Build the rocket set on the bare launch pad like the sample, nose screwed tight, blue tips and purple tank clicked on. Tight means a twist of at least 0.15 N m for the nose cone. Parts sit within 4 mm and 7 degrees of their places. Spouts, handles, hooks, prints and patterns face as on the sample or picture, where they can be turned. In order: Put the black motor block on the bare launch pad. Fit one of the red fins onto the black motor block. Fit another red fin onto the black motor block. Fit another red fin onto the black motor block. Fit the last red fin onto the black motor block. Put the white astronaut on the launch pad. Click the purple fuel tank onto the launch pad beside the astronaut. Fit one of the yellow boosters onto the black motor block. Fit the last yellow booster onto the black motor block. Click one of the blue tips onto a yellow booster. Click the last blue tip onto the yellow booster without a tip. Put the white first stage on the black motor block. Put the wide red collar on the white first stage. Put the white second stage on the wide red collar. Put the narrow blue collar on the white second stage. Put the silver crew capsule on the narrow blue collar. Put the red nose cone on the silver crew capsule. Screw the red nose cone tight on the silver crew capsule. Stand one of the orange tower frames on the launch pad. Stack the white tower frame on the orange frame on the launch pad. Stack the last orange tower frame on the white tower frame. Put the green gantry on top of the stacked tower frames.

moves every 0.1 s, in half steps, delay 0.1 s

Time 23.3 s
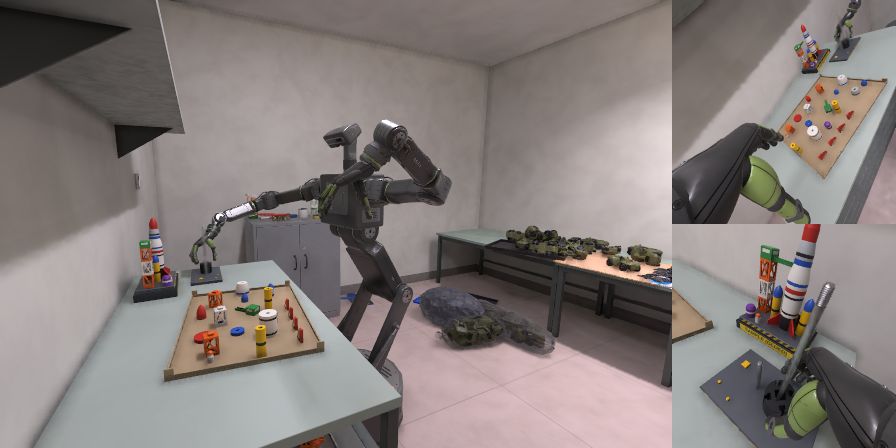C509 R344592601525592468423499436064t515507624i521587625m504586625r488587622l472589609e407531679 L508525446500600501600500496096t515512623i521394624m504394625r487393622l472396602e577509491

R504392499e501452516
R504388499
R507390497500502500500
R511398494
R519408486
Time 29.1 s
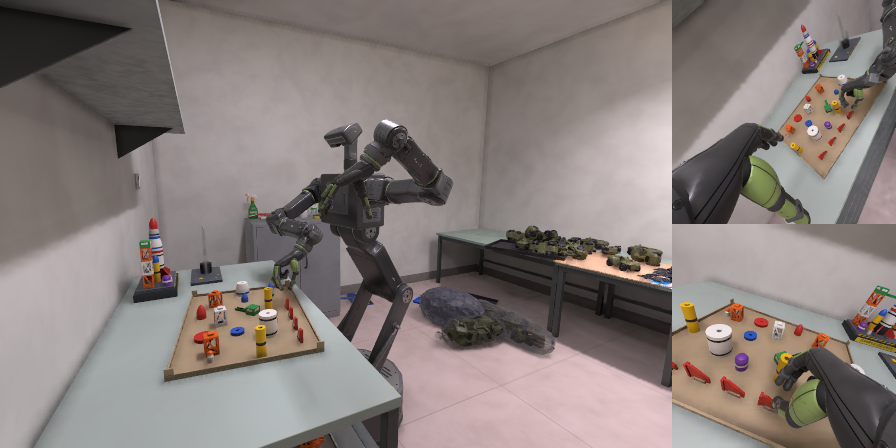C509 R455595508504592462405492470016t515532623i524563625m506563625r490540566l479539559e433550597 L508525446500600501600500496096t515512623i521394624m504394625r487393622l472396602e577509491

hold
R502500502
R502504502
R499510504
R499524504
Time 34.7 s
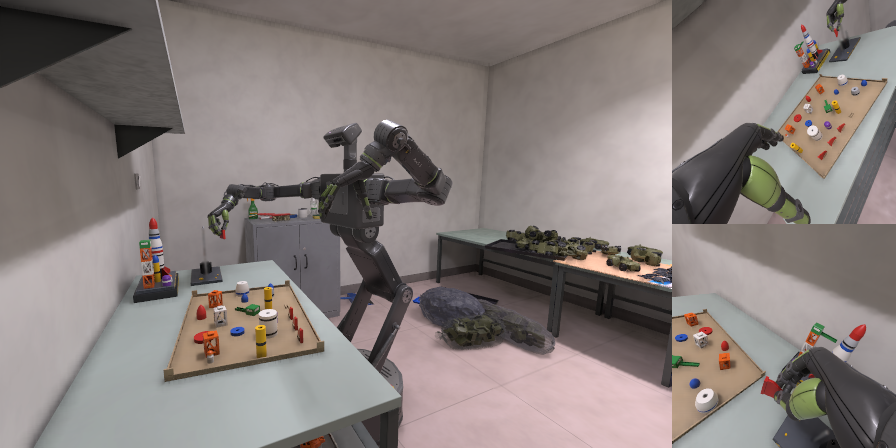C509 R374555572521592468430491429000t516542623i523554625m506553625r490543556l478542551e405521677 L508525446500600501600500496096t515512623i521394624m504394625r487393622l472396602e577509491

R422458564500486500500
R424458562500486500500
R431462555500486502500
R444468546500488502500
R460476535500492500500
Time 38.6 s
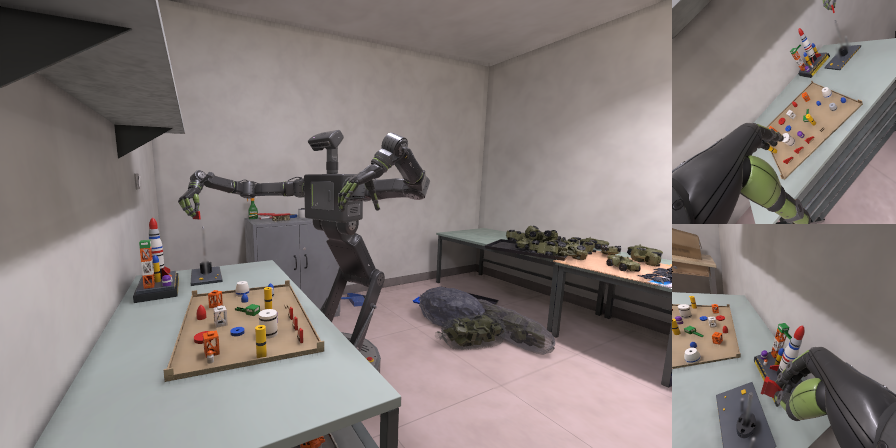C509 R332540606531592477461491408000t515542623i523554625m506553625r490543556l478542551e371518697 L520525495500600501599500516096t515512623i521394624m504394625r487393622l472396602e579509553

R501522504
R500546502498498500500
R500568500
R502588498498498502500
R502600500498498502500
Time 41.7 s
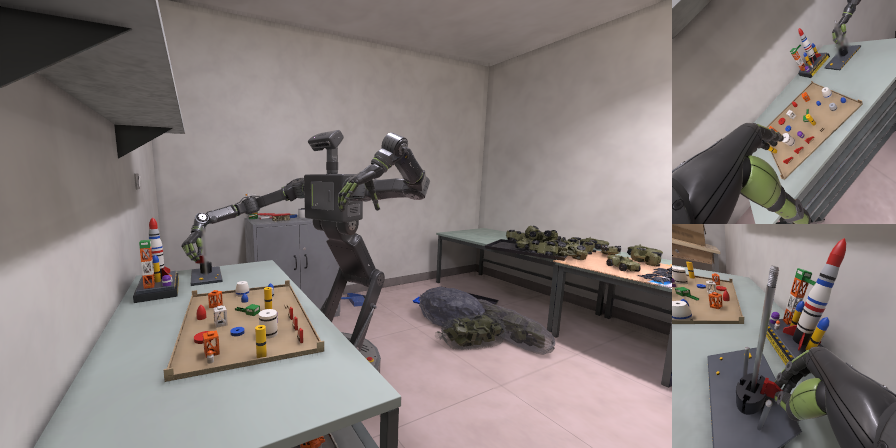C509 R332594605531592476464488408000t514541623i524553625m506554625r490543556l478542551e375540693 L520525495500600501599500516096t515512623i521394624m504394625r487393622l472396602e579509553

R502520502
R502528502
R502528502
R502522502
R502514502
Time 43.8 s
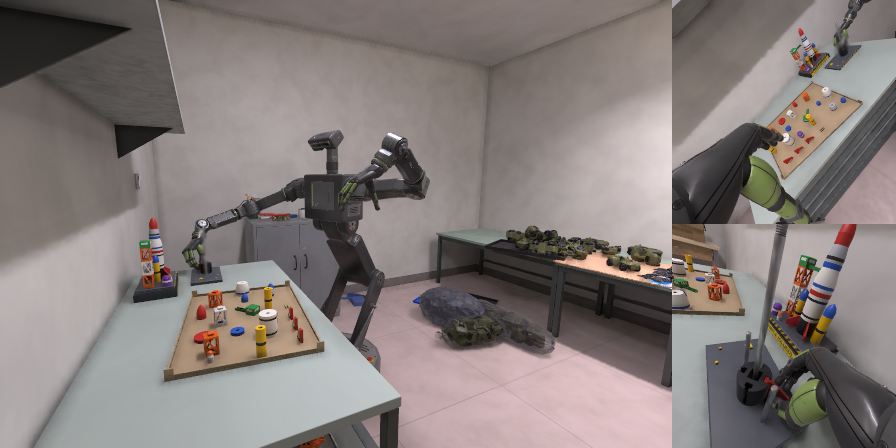C509 R332602605531592476464488408014t515532624i524561625m506562625r490541561l478539556e376544690 L520525495500600501599500516096t515512623i521394624m504394625r487393622l472396602e579509553

R502476502t500498500r500500502
R500454502r500500501
R500430502e488462518
R502408502
R506396501500498500500
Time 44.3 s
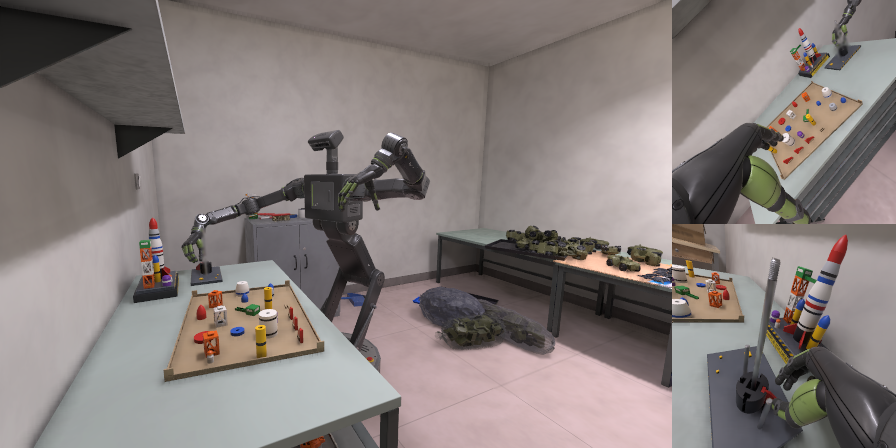C509 R332593605531592476464488408018t515530624i524563625m506564625r490540566l479539560e375540693 L520525495500600501599500516096t515512623i521394624m504394625r487393622l472396602e579509553

R508390500502494502500
R511388498501492504500
R515390499501490504500
R516390499501488504500e493452496
R519398498501484506500
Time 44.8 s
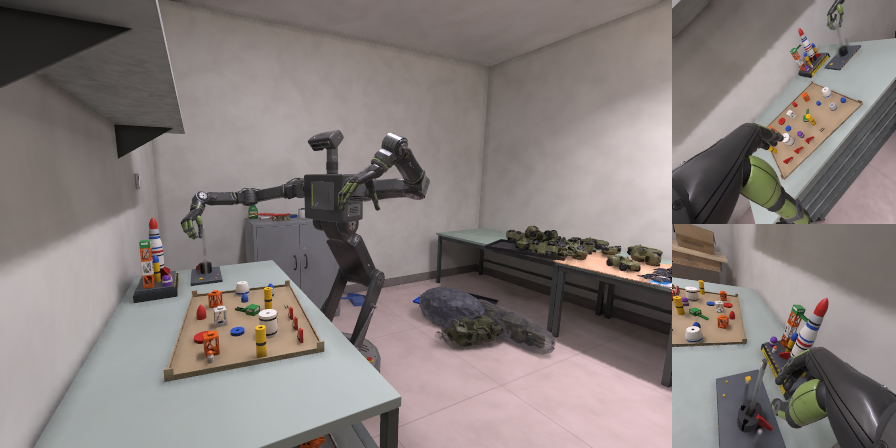C509 R335563605529593478469488406018t515530624i524563625m506564625r490540566l479539560e372528697 L520525495500600501599500516096t515512623i521394624m504394625r487393622l472396602e579509553

R526408495502480509500
R532430494502478511500
R536450493501474515500
R542474492501468516500
R545496491501466516500
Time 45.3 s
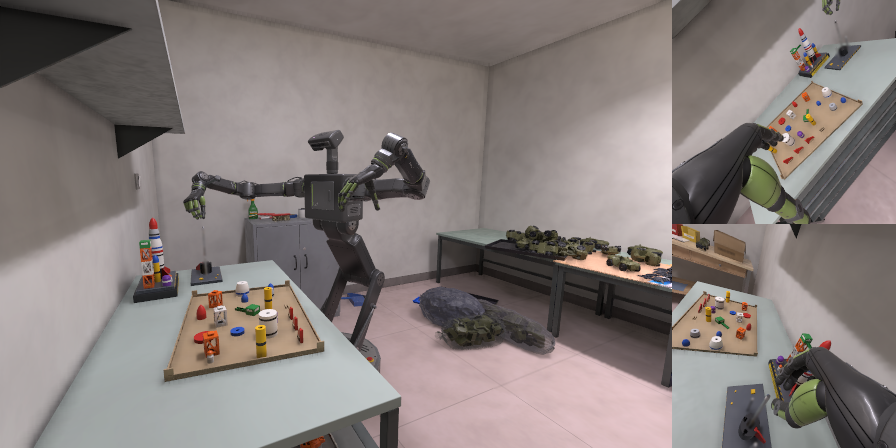C509 R342542603524596485489487401018t515530624i524563625m506564625r490540566l479539560e371519695 L520525495500600501599500516096t515512623i521394624m504394625r487393622l472396602e579509553

R545516491501468516500
R544530493499468516500
R544540495497466516500
R544548493495466515500
R544556493494468517500
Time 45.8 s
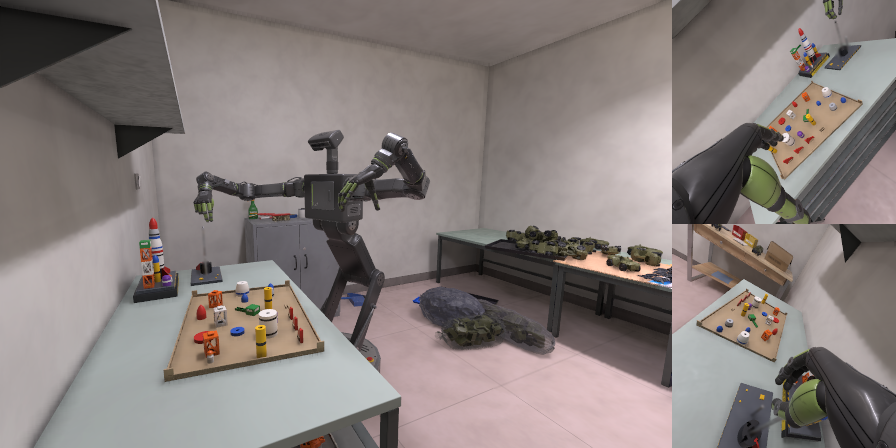C509 R354547600511599491523488403018t515530624i524563625m506564625r490540566l479539560e371521693 L520525495500600501599500516096t515512623i521394624m504394625r487393622l472396602e579509553

R544562495494468517500e503520505
R544566495493466515500
R544572495491466513500
R544574495491468514500
R544574495489468514500
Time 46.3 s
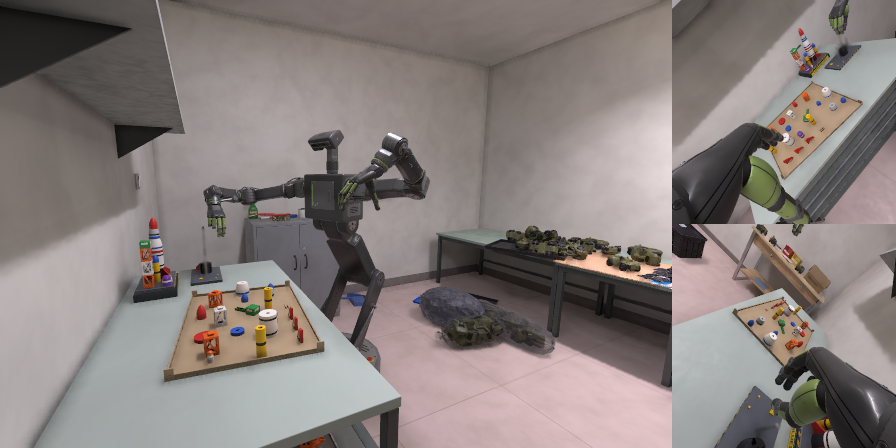C509 R365565597499599486554489416018t515530624i524563625m506564625r490540566l479539560e372529693 L520525495500600501599500516096t515512623i521394624m504394625r487393622l472396602e579509553

R542570494489468512500
R538564495490472510500
R529550498490478508500
R520534500493484505500
R512518500497490504500e501504496
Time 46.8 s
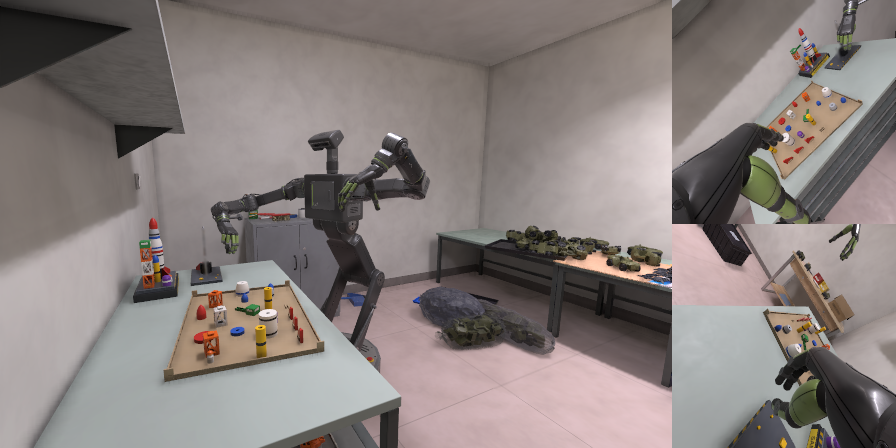C509 R376584595493597476576490435018t515530624i524563625m506564625r490540566l479539560e374538692 L520525495500600501599500516096t515512623i521394624m504394625r487393622l472396602e579509553

hold
hold
R499498504
hold
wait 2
B503505502
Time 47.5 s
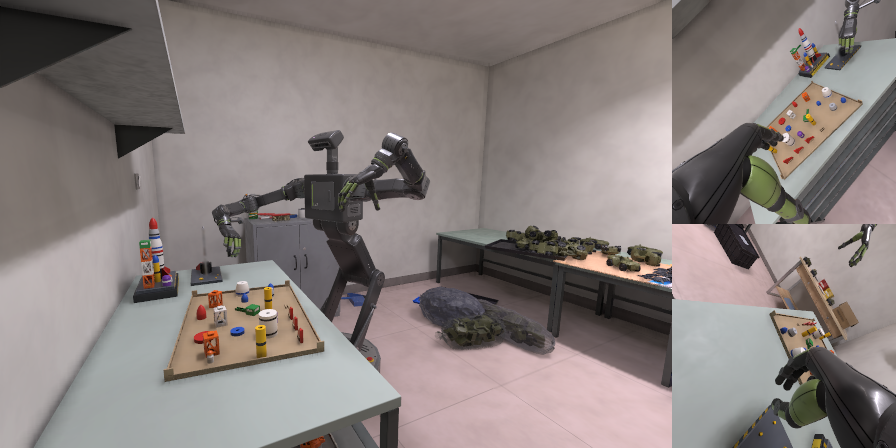C509 R377587595492596475578490439018t515530624i524563625m506564625r490540566l479539560e374538692 L520525495500600501599500516096t515512623i521394624m504394625r487393622l472396602e579509553

B508513505
B513522509
R506498493500500500500 B518531512
B523539515
B526546518
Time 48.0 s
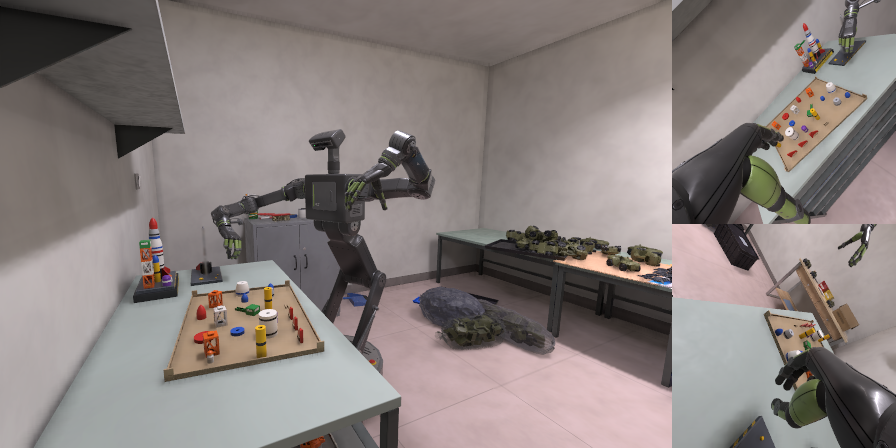C509 R383587579493596474580490441018t515530624i524563625m506564625r490540566l479539560e378539672 L529524484500600500598500519096t515512623i521394624m504394625r487393622l472396602e588509541

B529551520
B531554521
B532556522
B532557523
B532556523
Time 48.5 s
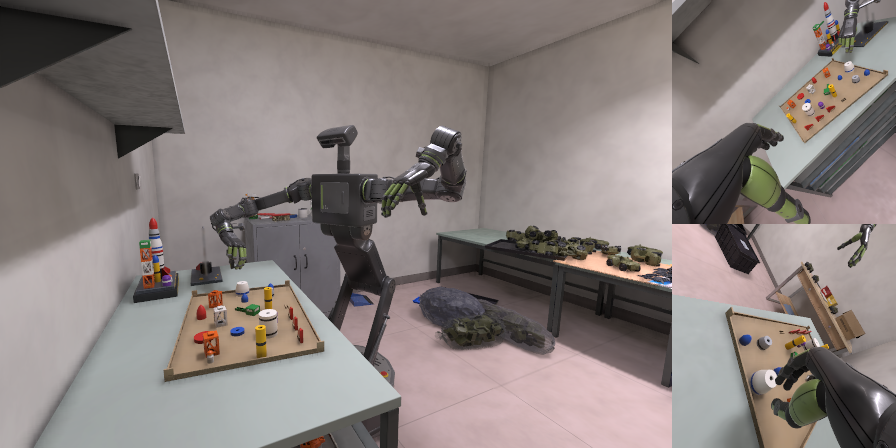C509 R400587542495596474584490447018t515530624i524563625m506564625r490540566l479539560e387539639 L552525458500600501597500526096t515512623i521394624m504394625r487393622l472396602e605509522

B530553521
B528550520
B526545518
B522538515
B517530512
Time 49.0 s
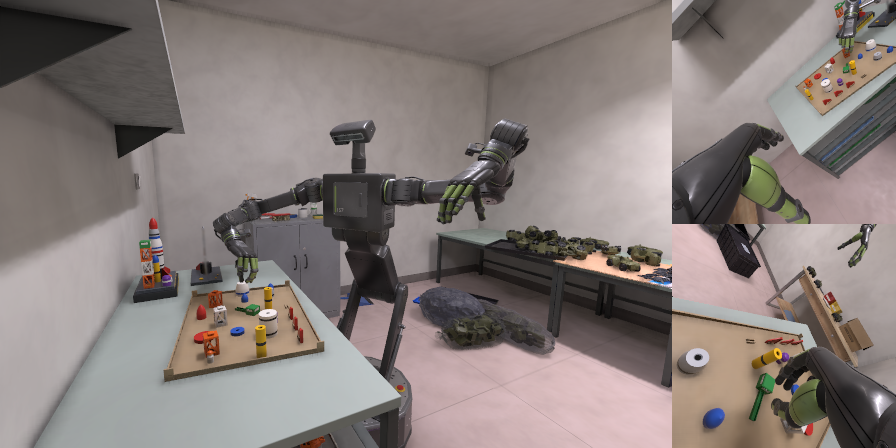C509 R423586501497596474589490455018t515530624i524563625m506564625r490540566l479539560e403538594 L583525430499600501594500534096t515512623i521394624m504394625r487393622l472396602e631509497

B513521509
B508512505
hold
hold
hold
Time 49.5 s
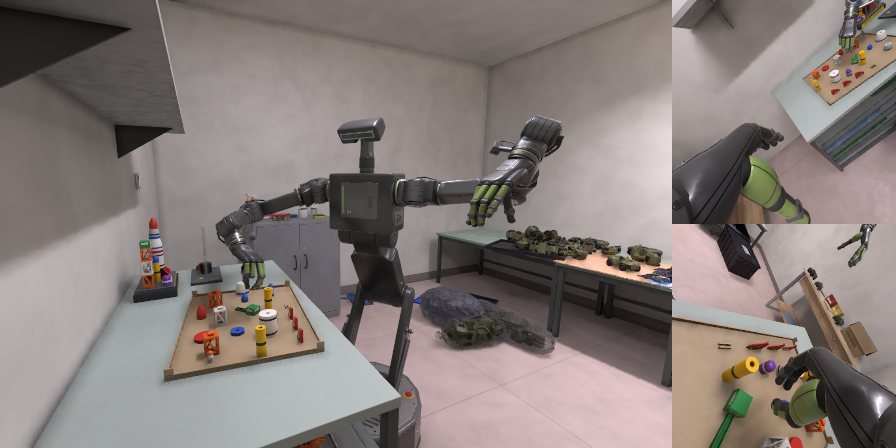C509 R430587490498596474590490457018t515530624i524563625m506564625r490540566l479539560e406538586 L591525423499600501593500536096t515512623i521394624m504394625r487393622l472396602e636509492

hold
hold
hold
hold
hold
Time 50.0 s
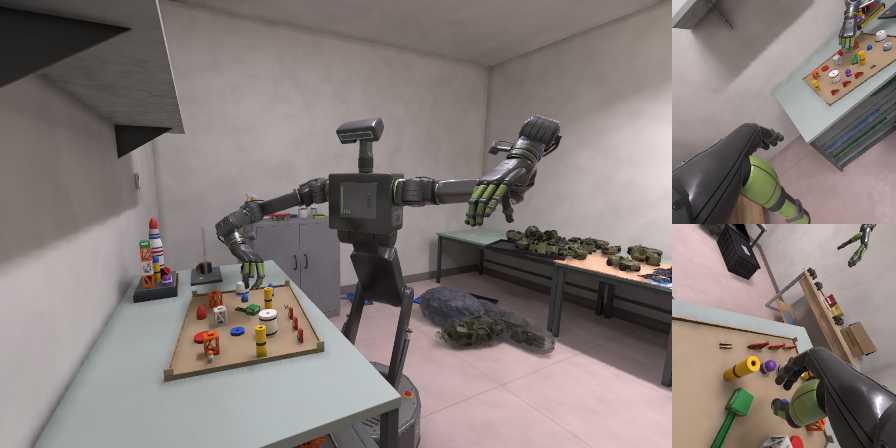C509 R430587490498596473589490456018t515530624i524563625m506564625r490540566l479539560e406539585 L590525423499600501593500536096t515512623i521394624m504394625r487393622l472396602e635509492

hold
R505498503498496502500
R514496503495490503500 L500498502
R524494503491482502500
R532494502489476504500
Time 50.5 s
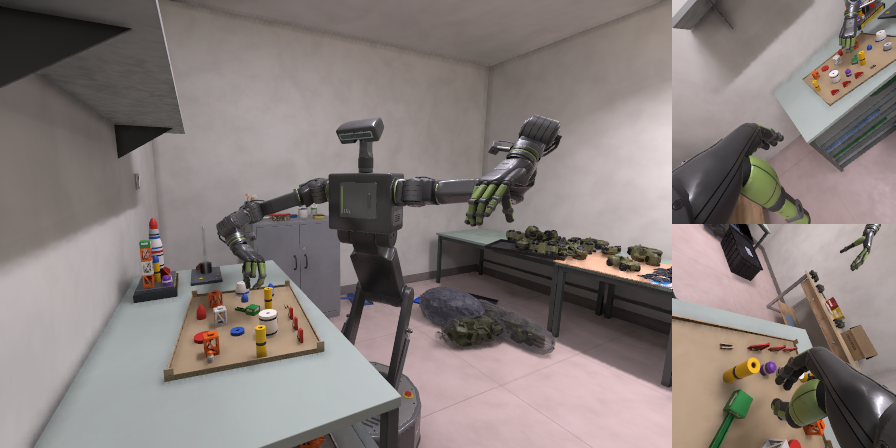C509 R431586491498596472591490460018t515530624i524563625m506564625r490540566l479539560e406539585 L590525423499600500593500536096t515512623i521394624m504394625r487393622l472396602e635509492

R540496504485470505500
R542500505483468505500
R542504505483468505500
R542508505483468503500
R540514504484468501500
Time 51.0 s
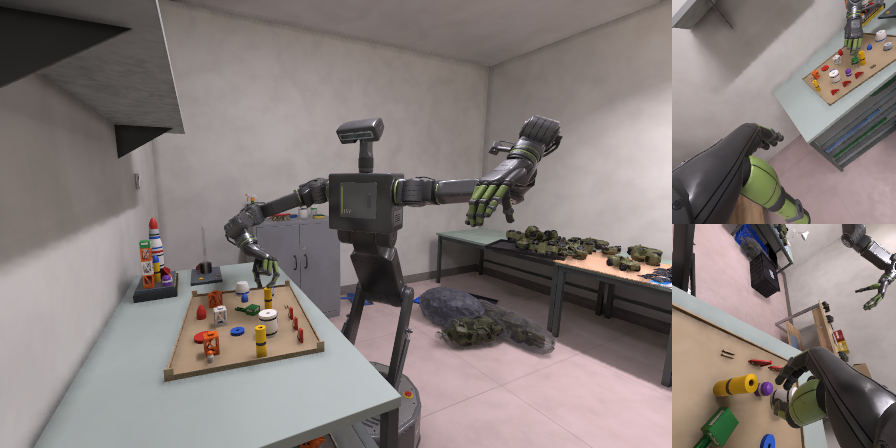C509 R442586490503591459599491488018t515530624i524563625m506564625r490540566l479539560e408542584 L590525423499600501593500536096t515512623i521394624m504394625r487393622l472396602e635509492

R542518505484466501500
R540520504482468500500
R540520504482468498500
R536520503484470497500e514518482
R534518503486474497500e512514482
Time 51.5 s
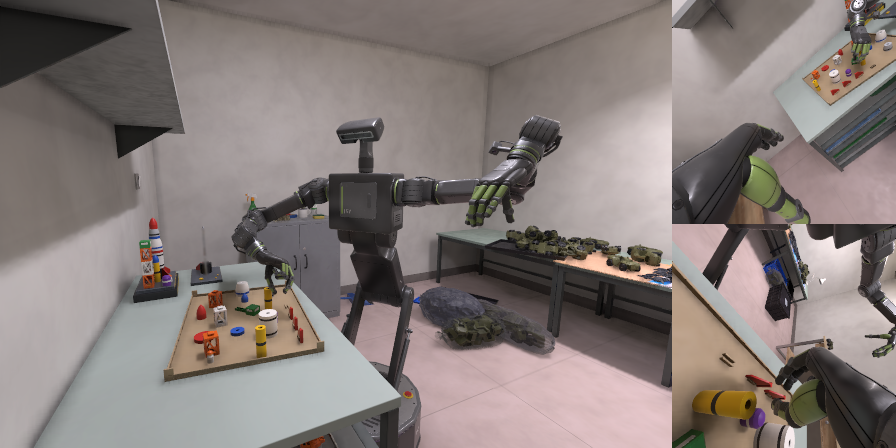C509 R455592490519582446597493523018t515530624i524563625m506564625r490540566l479539560e412549580 L590525423499600501593500536096t515512623i521394624m504394625r487393622l472396602e635509492

R524514503490480498500
R516510503494488499500
R506502501496494499500
R502500502
hold
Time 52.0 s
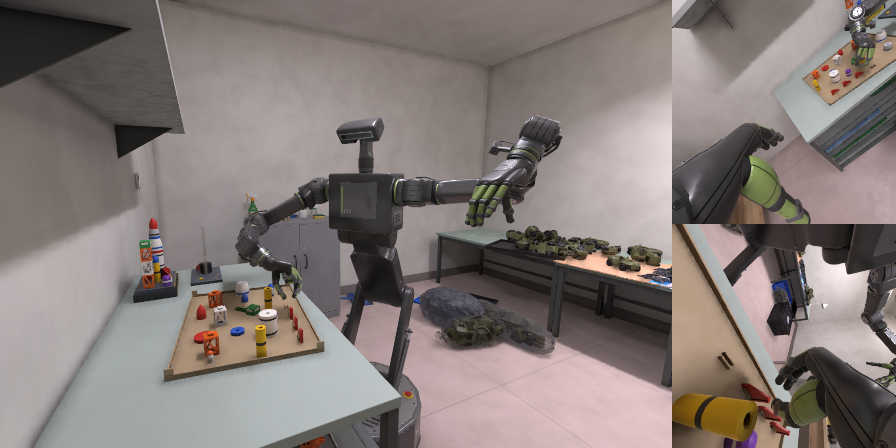C509 R460595490527578444593494537018t515530624i524563625m506564625r490540566l479539560e413551578 L590525423499600501593500536096t515512623i521394624m504394625r487393622l472396602e635509492

hold
R499504504
R500512502
R498526502
R497536504
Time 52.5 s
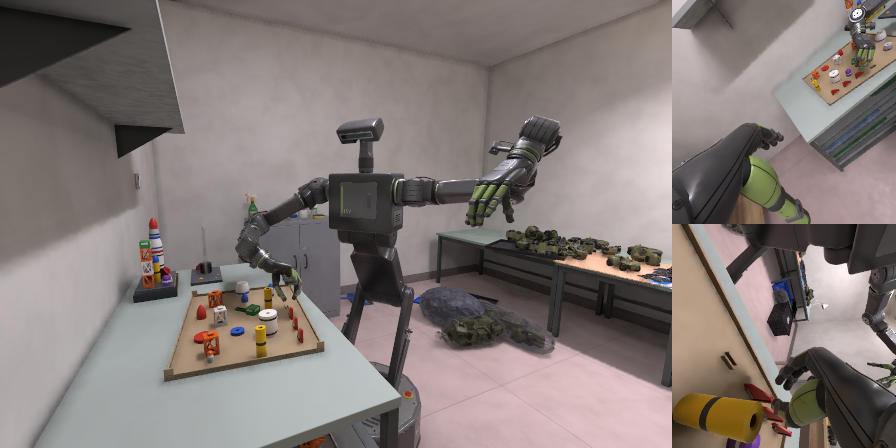C509 R460597490527578444593494537018t515530624i524563625m506564625r490540566l479539560e414552578 L590525423499600501593500536096t515512623i521394624m504394625r487393622l472396602e635509492

R499540504500498500500
R500536502
R500524502
R500512502
hold
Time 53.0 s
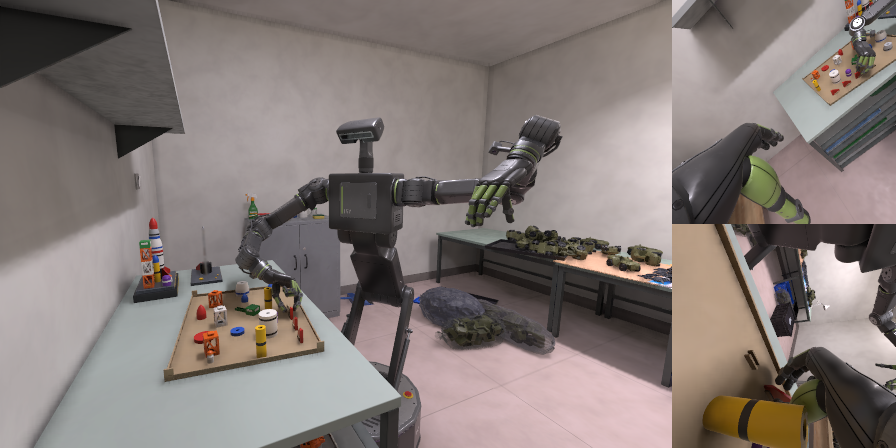C509 R460606490528578445592494538018t515530624i524563625m506564625r490540566l479539560e417556577 L590525423499600501593500536096t515512623i521394624m504394625r487393622l472396602e635509492

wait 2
Rt500505500i500496500m500495500
R498498502
Rt500505500i500496500m500495500
Rt500504500i500496500m500495500
Rt500504500i500496500m500495500
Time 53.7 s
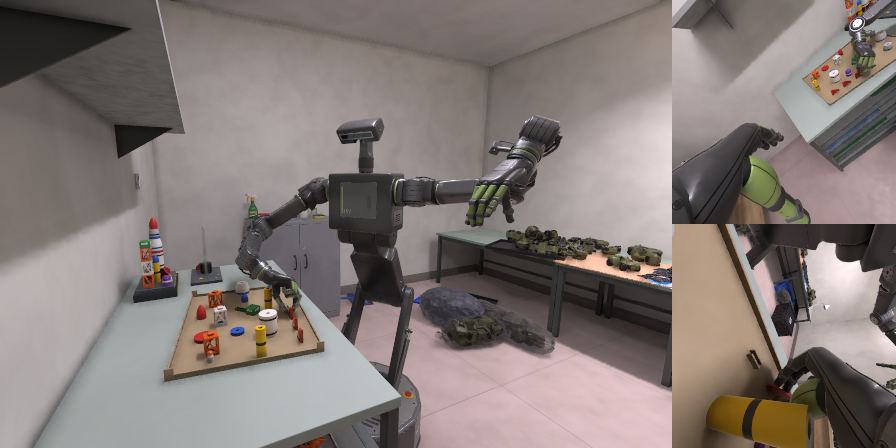C509 R460607490528578445592494537009t515535624i524560625m506559625r490540566l479539560e417556577 L590525423499600501593500536096t515512623i521394624m504394625r487393622l472396602e635509492

Rt500504500i500496500m500495500
Rt500504500i500496500m500495500
Rt500499500i500495500m501500500
Rt502519492i498492496m499492495r500500499l500500499
Rt505537480i496484492m498483489r500500497l500500497
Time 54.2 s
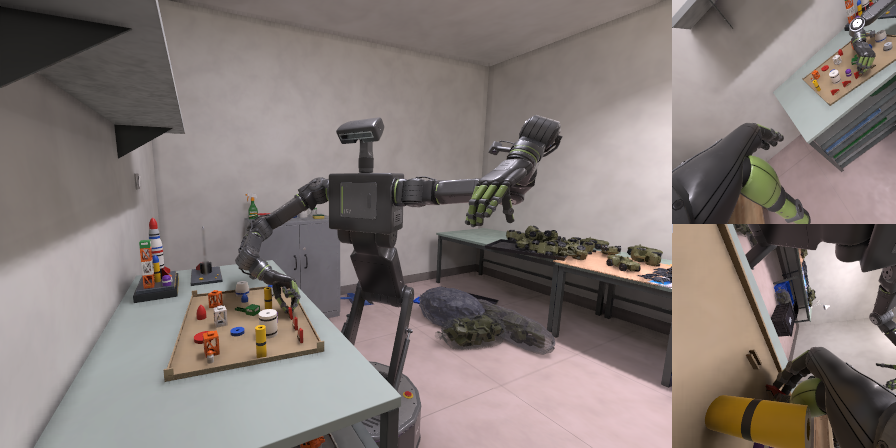C509 R460607490528578445592494538002t515537625i524555626m506554626r490540566l479539560e417556577 L590525423499600501593500536096t515512623i521394624m504394625r487393622l472396602e635509492

Rt508547468i494478487m498477485
Rt508545469r500500497l501500497
R497496504i494477487m497476484r500500497
R497484504500502500500l501501498
R493470503500504500500r500500497l500500498
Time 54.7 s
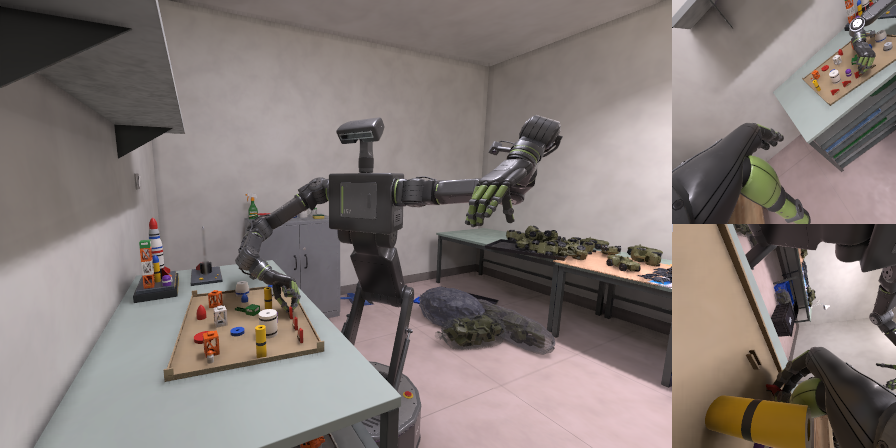C509 R460606490528579445592494537000t515542623i523554625m506553625r490540561l479539556e416556577 L590525423499600501593500536096t515512623i521394624m504394625r487393622l472396602e635509492

R483454503500508500500e482476511
R474438505498512500500r500501497l500500498e475468521
R460426508498520500500e473464533
R447420512500528500500e471460541
R438430512500532500500t507544470r499501498l500501499
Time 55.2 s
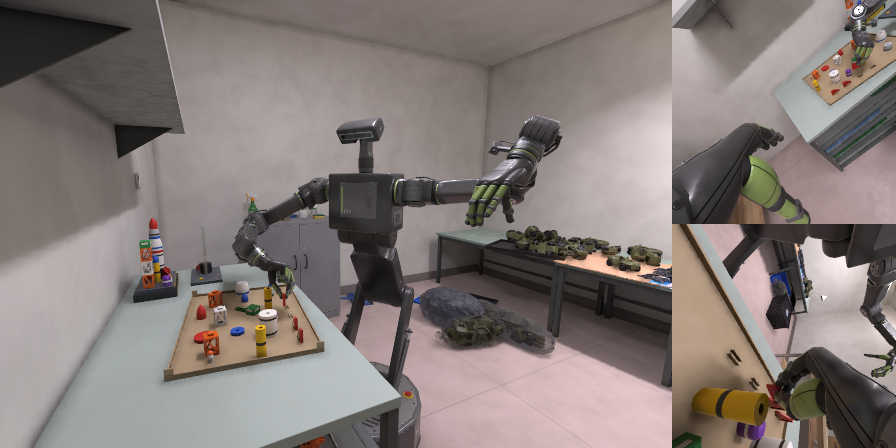C509 R452591491520578441597494525000t515542623i523554625m506553625r490541558l479540553e410547585 L590525423499600501593500536096t515512623i521394624m504394625r487393622l472396602e635509492

R436446511500534500500
R432462511500536500500
R432480511500536500500r500502499l500501499
R432492511500536500500
R432498513498536500500
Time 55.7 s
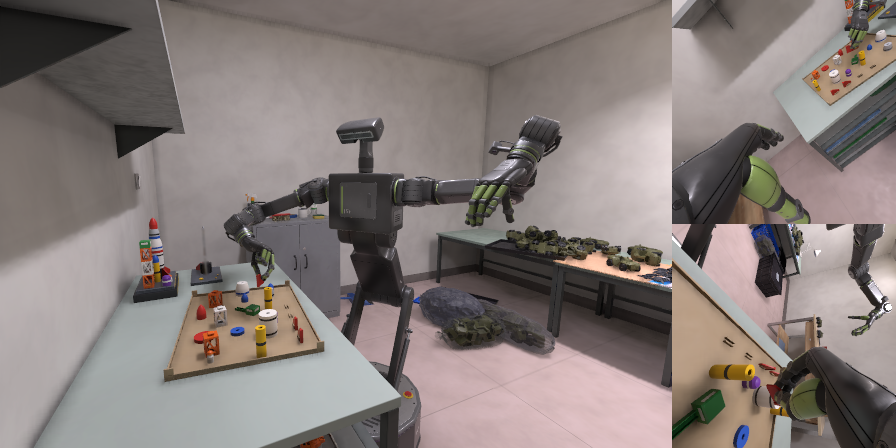C509 R435580493501578438600494495000t515542623i523554625m506553625r490542556l478541551e406541596 L590525423499600501593500536096t515512623i521394624m504394625r487393622l472396602e635509492

R434500513498536500500
R434502513500536500500e495478536
R436502515500536500500
R438502514500536502500
R440502514500536502500
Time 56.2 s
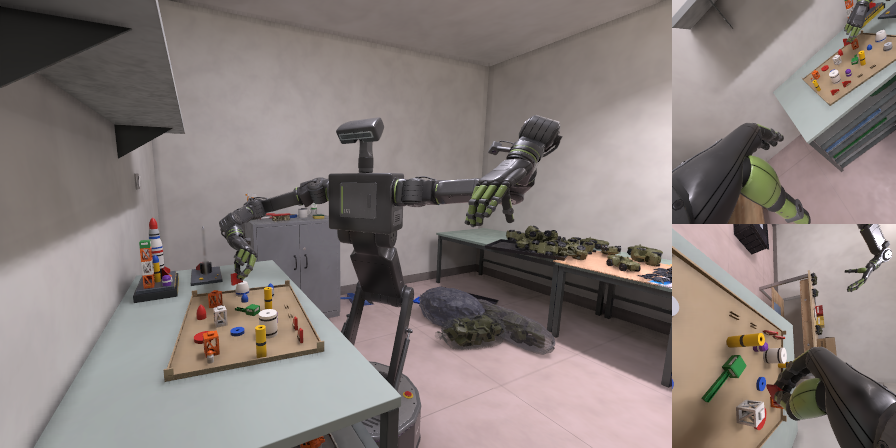C509 R416580497480578441592493461000t515542623i523554625m506553625r490543556l478542551e405536606 L590525423499600501593500536096t515512623i521394624m504394625r487393622l472396602e635509492

R440502516500536500500
R439502518500536500500
R441502517500536500500
R445500517500536500500
R445500519500538502500
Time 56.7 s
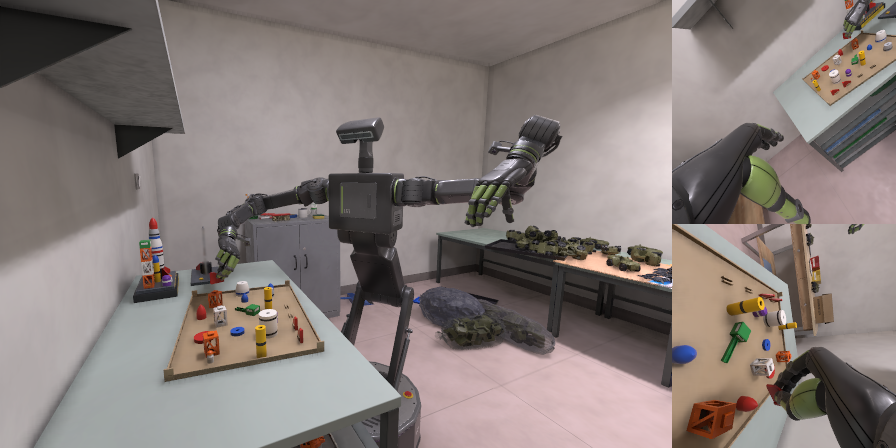C509 R399581501462578451573493432000t515542623i523554625m506553625r490543556l478542551e405532613 L590525423499600501593500536096t515512623i521394624m504394625r487393622l472396602e635509492

R447500520500538502500t507543471
R449502520500536500500
R449502522500536500500
R450502524500538500500
R452500525500538500500
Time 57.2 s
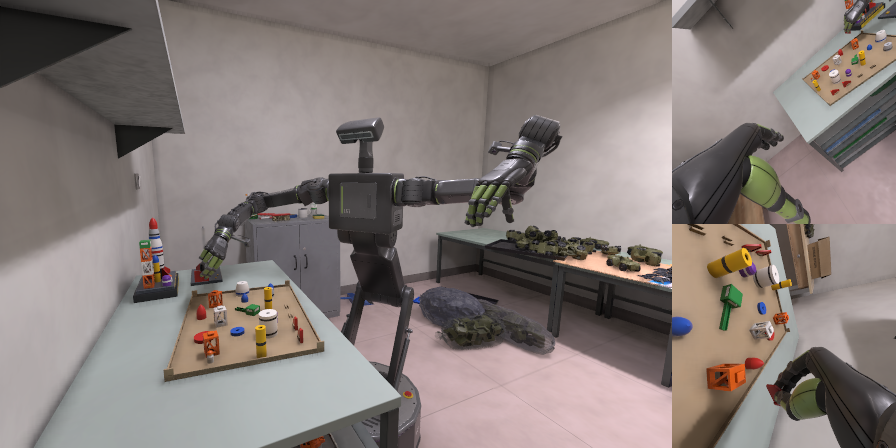C509 R383582507447578468545494411000t515541623i523554625m506553625r490543556l478542551e405530616 L590525423499600501593500536096t515512623i521394624m504394625r487393622l472396602e635509492

R454500525500536500500
R456500526500536500500
R458502528500538500500
R459502530500538500500
R461500531500536500500
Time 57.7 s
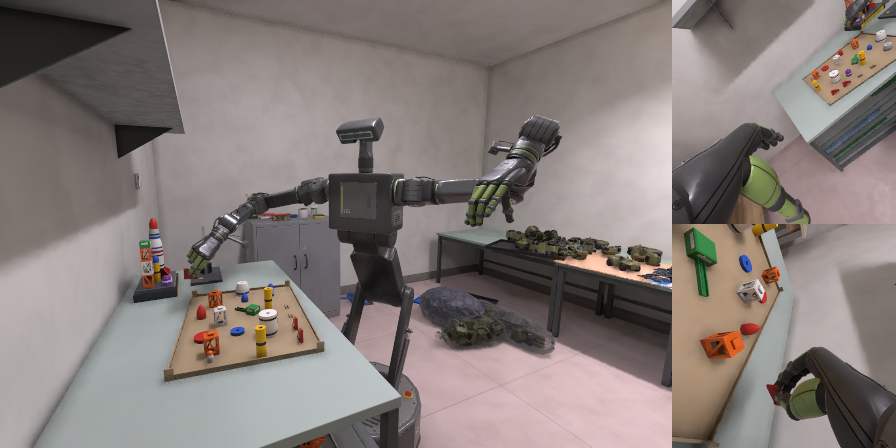C509 R369583515439579490508494400000t515541623i523554625m506553625r490543556l478542551e406532618 L590525423499600501593500536096t515512623i521394624m504394625r487393622l472396602e635509492

R463500531500536500500
R465502534500536500500e499502494
R467502534500536502500e499502494
R468500536500538502500
R470502539500538500500
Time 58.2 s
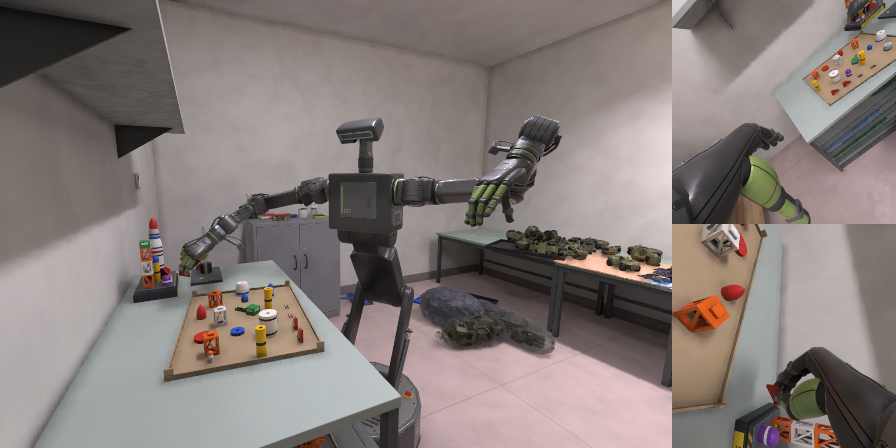C509 R360583524439579509477493403000t515541623i523554625m506553625r490543556l478542551e406533617 L590525423499600500593500536096t515512623i521394624m504394625r487393622l472396602e635509492

R470502539502536500500
R472502539502536500500
R475502542500536500500
R477502544500536500500
R477500544500536500500
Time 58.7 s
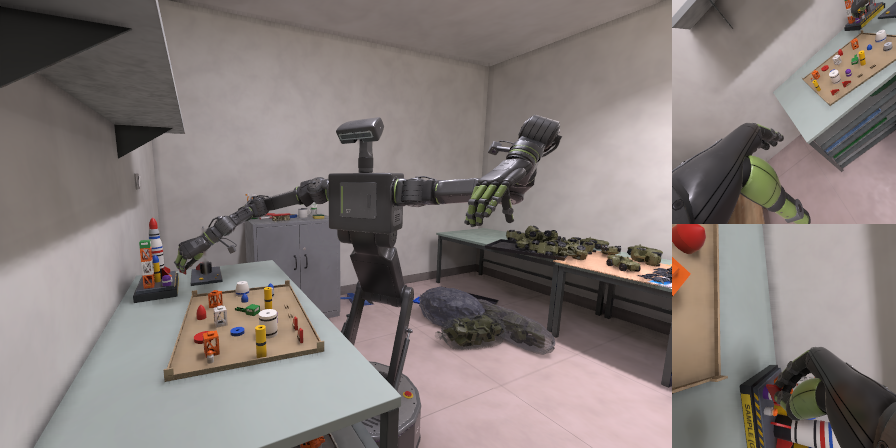C509 R352585536446579530444493417000t515541623i523554625m506553625r490543556l478542551e406535615 L590525423499600501593500536096t515512623i521394624m504394625r487393622l472396602e635509492

R479500545500536500500
R478502547500536500500
R480502549500536500500
R482502549502536500500
R484502550502536500500
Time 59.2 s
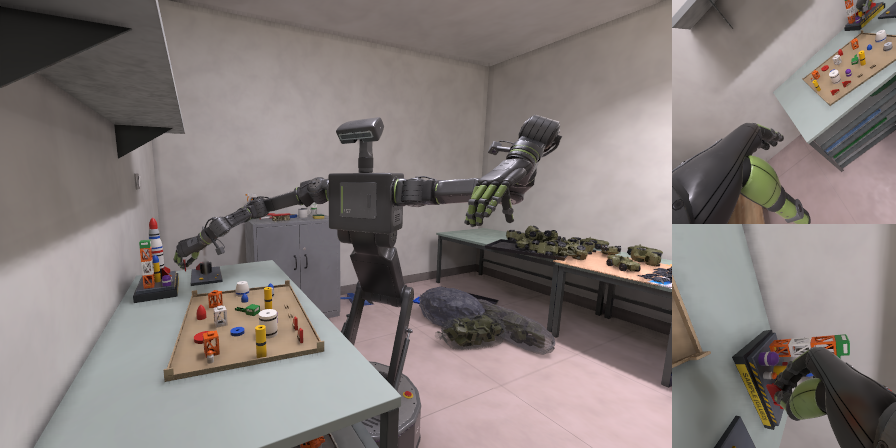C509 R347586549460579546419493442000t515541623i523554625m506553625r490543556l478542551e406536614 L590525423499600500593500536096t515512623i521394624m504394625r487393622l472396602e635509492

R484500550500536500500
R485500552500536500500t506543472i495477487m498476483
R485502554500536500500
R487502554500536500500
R487500554500536500500i494479489e497496493
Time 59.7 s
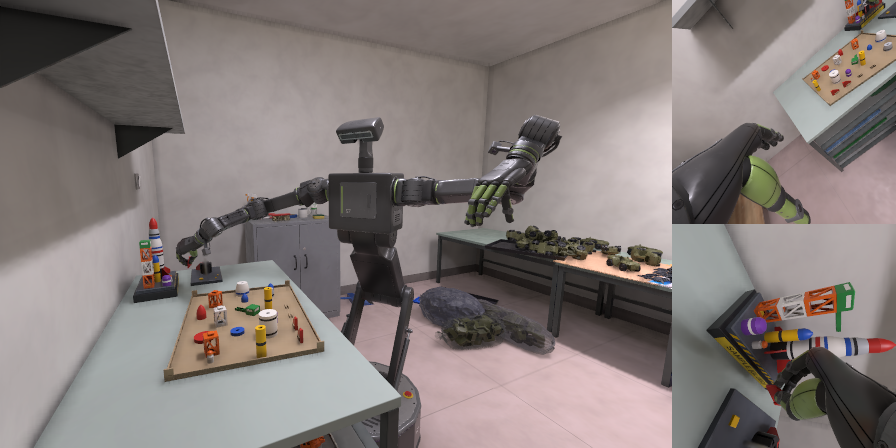C509 R343587563479579557404494473000t515541623i524554625m506553625r490543556l478542551e406538613 L590525423499600500593500536096t515512623i521394624m504394625r487393622l472396602e635509492

R488500557500536500500
R488500557500536500500
R488504557500536498500
R488506557500536498500
R492506551500532500500
